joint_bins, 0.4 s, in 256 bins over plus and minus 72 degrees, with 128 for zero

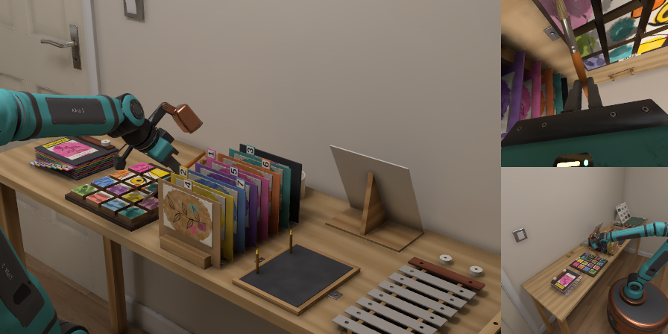R joints -5 -26 134 -27 38 43, 506 -25 98, 60 -23 -76, 37 93 0, 12. Camera -798 -1003 817, 79 47 -40, 51 -86 0

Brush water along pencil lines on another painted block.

132 143 113 102 136 164 0
